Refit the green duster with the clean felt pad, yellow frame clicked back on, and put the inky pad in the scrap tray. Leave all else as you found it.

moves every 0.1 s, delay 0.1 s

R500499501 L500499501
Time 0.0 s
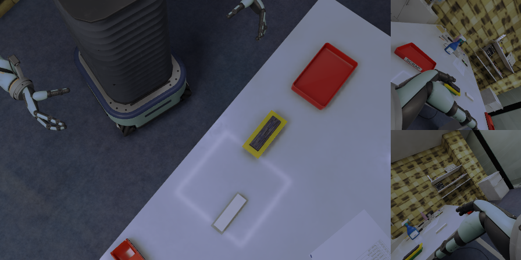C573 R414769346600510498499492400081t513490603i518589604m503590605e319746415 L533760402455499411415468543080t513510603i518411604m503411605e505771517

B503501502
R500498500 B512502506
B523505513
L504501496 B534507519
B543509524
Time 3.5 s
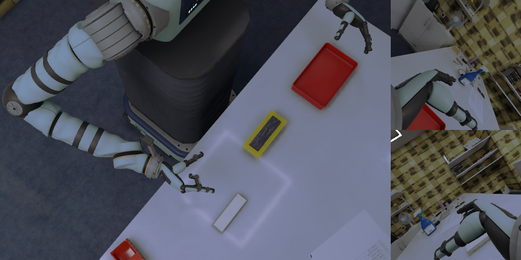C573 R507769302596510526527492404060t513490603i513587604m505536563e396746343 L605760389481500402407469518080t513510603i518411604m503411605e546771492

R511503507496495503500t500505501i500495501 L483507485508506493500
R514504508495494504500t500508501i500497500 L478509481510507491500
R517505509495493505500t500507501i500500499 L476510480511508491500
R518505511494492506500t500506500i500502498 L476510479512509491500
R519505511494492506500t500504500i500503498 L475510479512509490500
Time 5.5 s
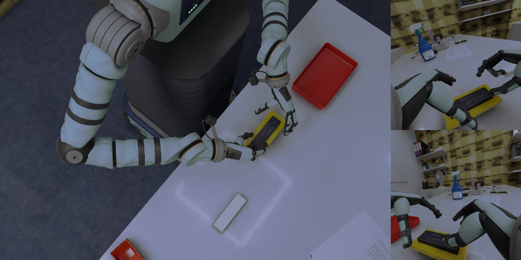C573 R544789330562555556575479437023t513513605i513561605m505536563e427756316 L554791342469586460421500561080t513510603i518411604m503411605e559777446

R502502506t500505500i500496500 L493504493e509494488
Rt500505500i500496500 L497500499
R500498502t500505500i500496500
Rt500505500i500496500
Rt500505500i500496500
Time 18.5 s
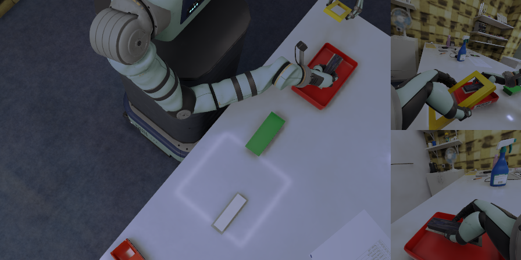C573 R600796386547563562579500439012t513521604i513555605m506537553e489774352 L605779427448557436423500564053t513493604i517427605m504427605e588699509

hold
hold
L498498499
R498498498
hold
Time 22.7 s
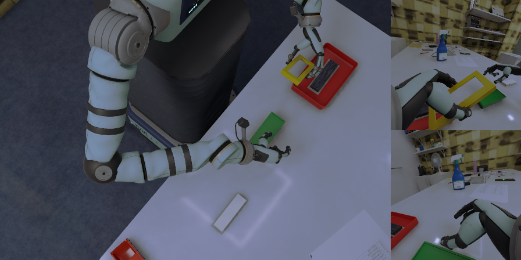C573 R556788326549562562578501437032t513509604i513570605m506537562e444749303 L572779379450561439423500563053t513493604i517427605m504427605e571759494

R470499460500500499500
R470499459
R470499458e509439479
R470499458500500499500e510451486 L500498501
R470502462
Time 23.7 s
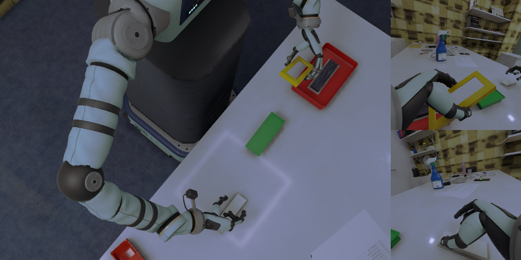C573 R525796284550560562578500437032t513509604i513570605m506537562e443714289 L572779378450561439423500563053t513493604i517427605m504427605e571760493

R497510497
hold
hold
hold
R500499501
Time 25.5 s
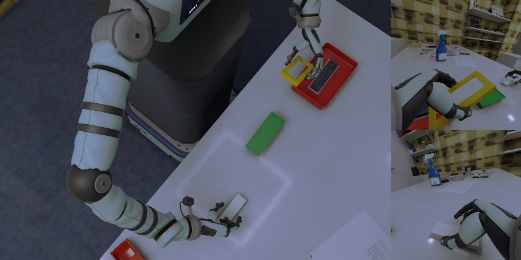C573 R524803282550560562578500437030t513510604i513569605m506537562e446719289 L572779378450561439423500563053t513493604i517427605m504427605e571760494

R500510501t500505500i500495500
R499508501t500504500i500495500
R500505501i500495500
R500502501t500503500i500495500
Rt499504500i499495500
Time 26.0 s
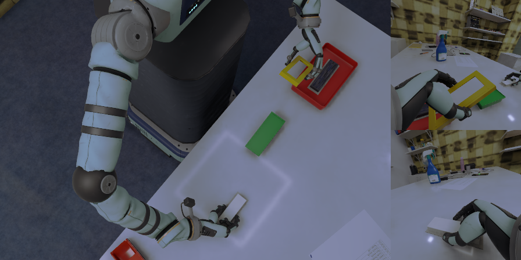C573 R524807281550560562577500437020t513516604i513561606m506537562e447723290 L572779378450561439423500563053t513493604i517427605m504427605e571760494

Ri499495500
Rt500501500i500499500
Rt500503500i501495499
Rt501508498i502490497m500500498
Rt501512497i502487496m500500497
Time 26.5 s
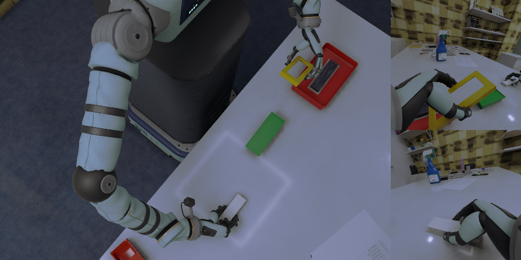C573 R524807282550561562577500436016t513518605i513558606m506536562e447723290 L572779378450561439423500563053t513493604i517427605m504427605e571760494

hold
R500498501t501508498i501492498m500500497
R500492501
R500484501t500507499m500500497
R501472503t500505499i500494499
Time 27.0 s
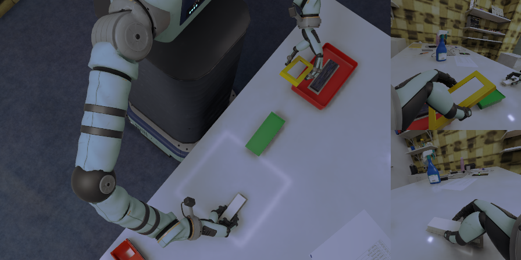C573 R524806282550561562577501436013t513521604i513556605m506537557e447723289 L572779378450561439423500563053t513493604i517427605m504427605e571760494

R503462509t500503500i500496500m500500497
R509463522t500505499i500495499
R516470535499499501500t501506499i501493499m500501498
R521482543t501508499i501492498
R523494549499499501500t500509498i501491498m500501499 L500499501
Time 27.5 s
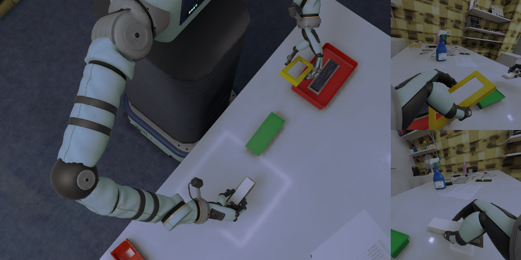C573 R530789293549562561577500437014t513520604i513556605m506537554e440711289 L572779378450561439423500563053t513493604i517427605m504427605e571760494

R523499551498498501500t500510498i501490497
R522498550498498501500t501511497m500500499e482566526
R521497548498499501500t501512497i502488497e490567531
R521498546498500501500e503559530
R521503544498501501500t501510498i502490498e512550528
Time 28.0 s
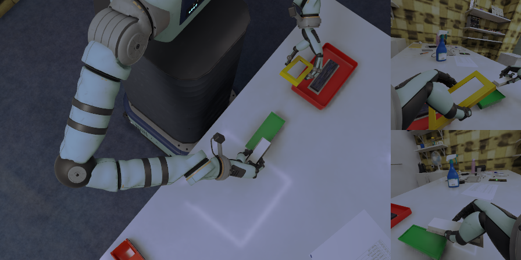C573 R542789320546565561579501439012t513521604i513555605m506538553e433738300 L572779379450562439423500563053t513493604i517427605m504427605e571760494

R520509540498501501500t501506499i501494499e516542527
R515513530t500504499i500496499m500500501e514532522
R509514520m500500502e510521517
R504509511e505511509
Re502503503
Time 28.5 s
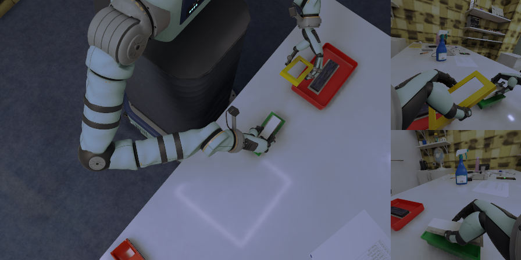C573 R551795337545567559579501438013t513521604i513555605m506538554e440759313 L572779379450561439423500563053t513493604i517427605m504427605e571760494

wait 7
R499499500
hold
R499499500
hold
hold
R499501501499501501500
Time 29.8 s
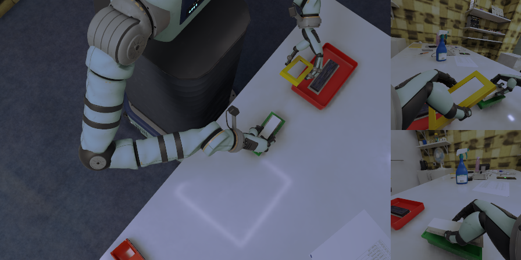C573 R551796337545567559579501438013t513521604i512556605m506538554e440760313 L572779379450561439423500563053t513493604i517427605m504427605e571760494

R498504502
R499505502500501501500
R500505501
R500503502
R501500503
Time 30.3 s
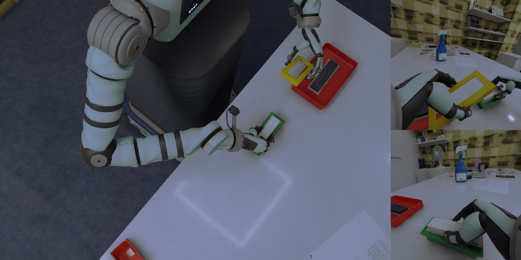C573 R551799338545568558578502437013t513521604i512556605m506538554e440761315 L572779379450561439423500563053t513493604i517427605m504427605e571760494

R501499503
R501499502500500499500
R500501501502500498500
R500501501504500497500
R499501500504500497500
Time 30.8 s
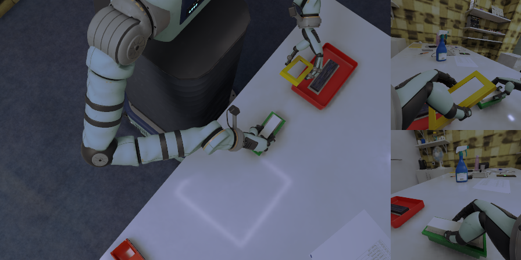C573 R551799338547566559578502437013t513521604i512556605m506538554e440762316 L572779379450561439423500563053t513493604i517427605m504427605e571760494

R499501500503500497500
R499500500502500498500
hold
hold
R499500501t500504500i501496499m500500501 L498500497503500499500
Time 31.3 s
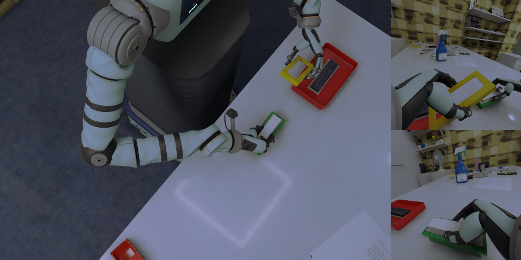C573 R551800338549561562578502437014t513520604i513556605m506538554e440762316 L572779379450561439423500563053t513493604i517427605m504427605e571760494

Rt500501500i500499500m500500501 L497501492506500497500
Rt500499500i500501500m500500499 L495501488508501496500
Ri500501500m500500499 L494502484510501495500t502487499i501508500m499505499
Rt500498500i500502500 L494503482512501494500
R500498501t500497500i500502500 L493503482512501493500
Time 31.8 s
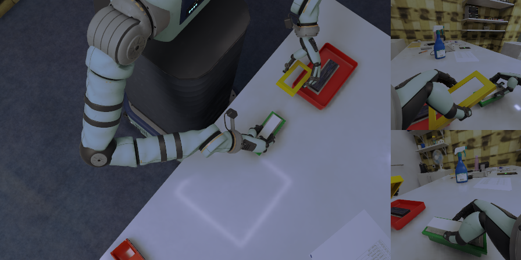C573 R551800339549561562578502437016t513519604i513557606m506538554e440762316 L570781373454573449423496564053t514493604i518427605m503427605e574763485

R500494501t500494500i500507500m500500502 L493503481512501493500
R499489500t500492500i500509500m500499505 L493503481513501493500
R497484498t500495500i500507500m500499506 L492503482513502493500
R495480496t500498500 L492503481513502493500t500487499m500505500
R488476489501500499500m500500504 L492503480513501493500
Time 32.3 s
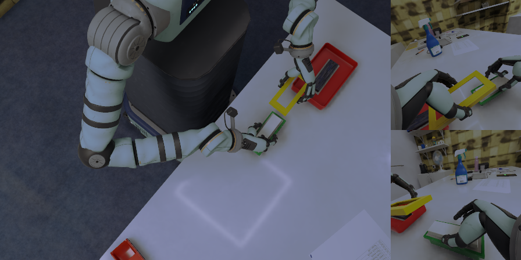C573 R551795338549562562578502437027t513512604i513566606m506536559e439761315 L567784362464588470424491564053t514493604i518427605m503427605e578767463

R480475481 L491504479512501494500
R472479475501500498500 L488506477510501494500
R468484472 L485507474509501495500e492498459
R468487472501499498500 L483508475506500497500e491497464
R471489474501499498500 L483508477503500498500
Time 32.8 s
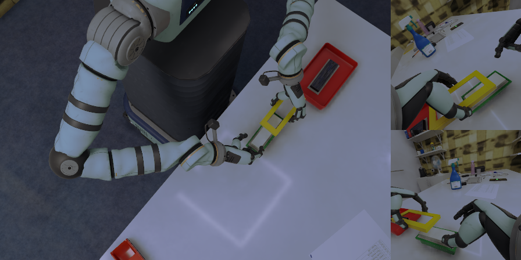C573 R537784325550559563578501437027t513512604i513566606m506537562e427744306 L561788349473596489424485563053t514493604i518427605m503427605e576767439

R478491480501500498500 L484507480501500499500t499487499i499508500
R485493487 L485507483501500499500
R492496495 L488505486
R498498500 L491503489
L495501495
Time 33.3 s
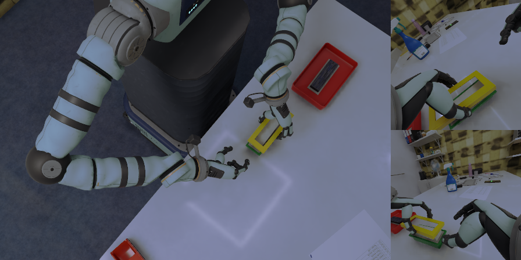C573 R528781316551558564578500437027t513512604i513566606m506537562e422725299 L553793339475596492424485563053t513493604i518427605m503427605e570767427

hold
hold
hold
hold
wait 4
R500498503
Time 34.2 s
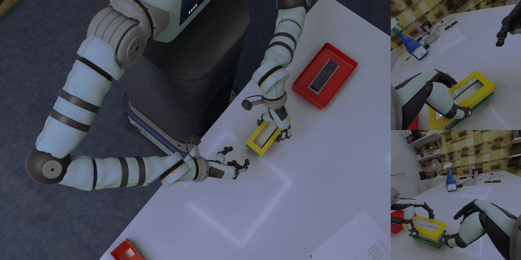C573 R529781316551558564578500438027t513512604i513566606m506537562e423725299 L552793338475596492424485563053t513493604i518427605m503427605e569766425

hold
hold
hold
L499502501500500501500
L499506500
L499507501500499501500
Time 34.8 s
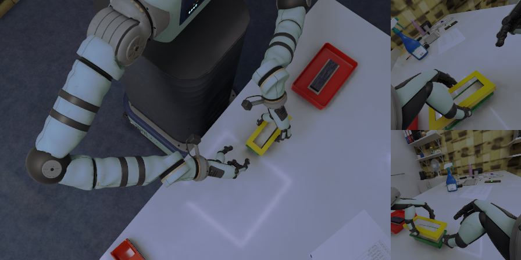C573 R529781317551558564578500438027t513512604i513566606m506537562e422725299 L552794338474596492424485563053t513493604i518427605m503427605e569767425

L499506501
L500505501
L500505502
L502503504
L503500505
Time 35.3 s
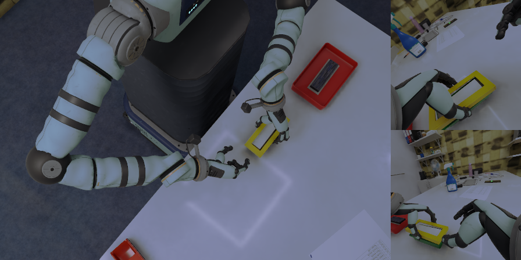C573 R529781317551558564578500438027t513512604i513566606m506537562e422725299 L552798338473596492423484562053t513493604i518427605m503427605e569767426

L502500505497499502500
L500501504493499503500e507502512
L498500504494499501500e505501509
L496500505497499499500
L495500504495500494500
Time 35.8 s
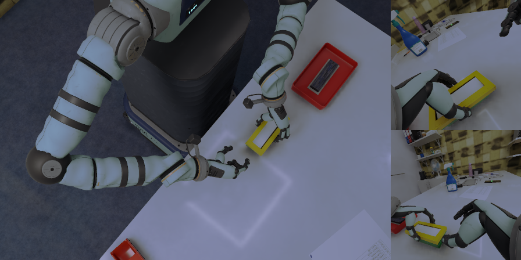C573 R529781317551558564578500438027t513512604i513566606m506537562e422725299 L552799339471595485423486562053t513493604i518427605m503427605e571768431

L496501504492500490500
L498502503493500492500
L499503502495500495500t499488499m501505499
L500502499
L501502497
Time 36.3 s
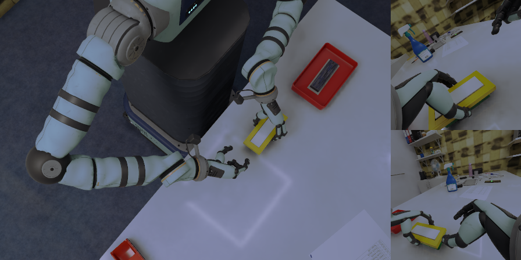C573 R528781317551558564578500438027t513512604i513566606m506537562e422725299 L551801340483595475422503562053t513493604i518427605m503427605e570770434

L501503497501500501500
L500504499502500502500
L500504500
hold
hold
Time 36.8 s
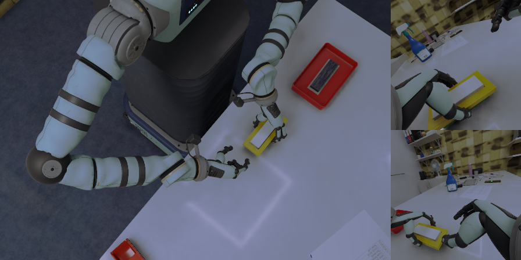C573 R529781317551558564578500437027t513512604i513566606m506537562e422725299 L551802339482595476422501562053t512494604i518428605m504428605e569769433

hold
hold
Lt501487500i500507500
L500499501t502481499i500510500m500506500
Lt504465492i499521497m500512498
L500500501t506450482i499532492m500518496
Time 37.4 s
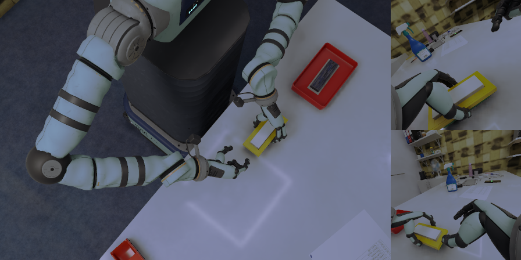C573 R529781317551558564578500438027t513512604i513566606m506537562e422725299 L551802339482595476422501562053t512494604i518428606m504427605e569769433

Lt506449479i499535490m500520495
hold
L500502501t506449478i500535490m500520495
L500504501
L500506502
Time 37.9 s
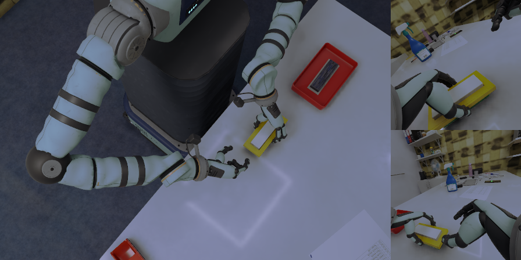C573 R528781317551558564578500438027t513512604i513566606m506537562e422725299 L551803339482595476422501563051t513492605i518428605m503428605e569769433

L500508501
L500509501
L499510501501500500500
hold
hold
L500505501
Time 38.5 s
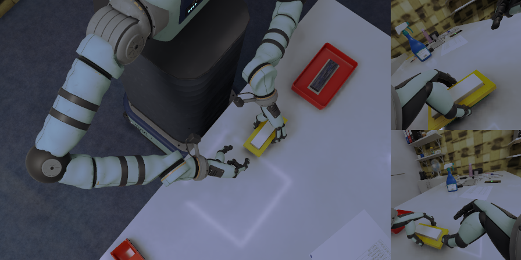C573 R528781317551558564578500437027t513512604i513566606m506537562e423725299 L551803339482595476422501563051t514492604i519428605m504428604e570769433

L500501501e502499498
L499498500
L499495501
L500494501
L500493501
